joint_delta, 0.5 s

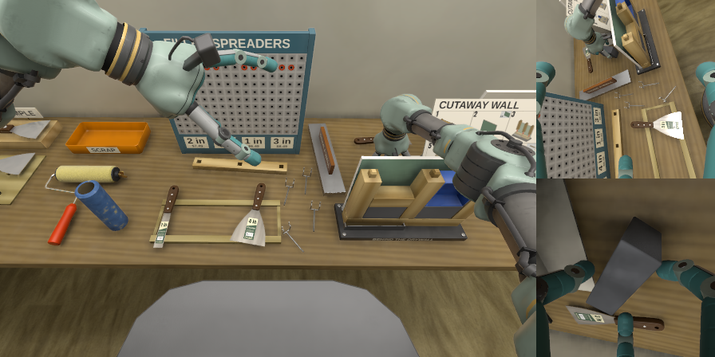R joints 70 28 -86 41 88 -78 -16, 672 -381 63, 19 -22 -96, 55 83 -8, 70, tips 0 -43 147, 37 21 146, -37 21 146. L joints 78 41 -48 128 -114 90 -111, 423 38 440, 22 -71 -67, -97 -20 -10, 142, tips 0 82 147, 71 -41 147, -71 -41 147. Torso joints 462. Base. Head 0 52. Camera 103 0 691, 62 0 -79, 0 -100 0

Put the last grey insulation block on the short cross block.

R491484504461494521472491t500508500i494496500m506496500 B500500500
